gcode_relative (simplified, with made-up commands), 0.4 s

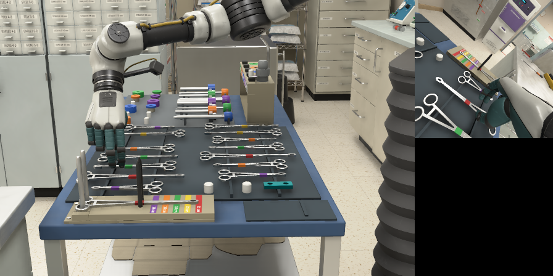R 370 -623 58, 0 0 -100, 82 57 0, 24, tips 15 28 125, 24 66 125, 6 66 125, -10 40 66, -22 39 59. Base. Camera 1156 48 426, -82 -48 -31, -50 87 -1

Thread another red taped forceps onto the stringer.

G91 G1 X0.5 Y1.1 Z-12.7 A0.0 B0.0 C0.0 S23.7
